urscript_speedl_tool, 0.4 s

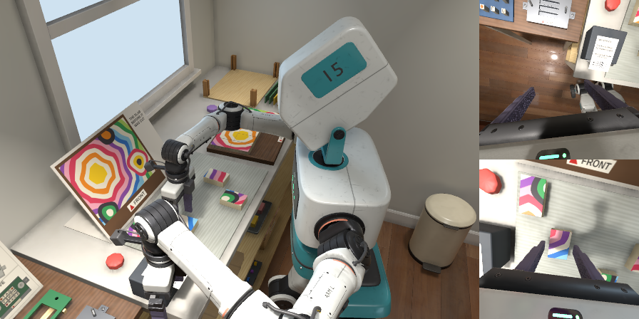R -175 888 856, 0 100 0, 34 0 94, 72. L -142 752 467, 0 100 0, 7 0 100, 128. Base. Camera 1805, 0 61 79, 100 -1 0

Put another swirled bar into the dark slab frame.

speedl(in_tool([0.001, 0.000, 0.060, 0.00, 0.00, 0.00]), a=5) # right
rq_move(111) # right
speedl(in_tool([0.000, 0.000, 0.000, 0.00, 0.00, 0.00]), a=5) # left
rq_move(0) # left
set_base([0.000, 0.000, 0.000])
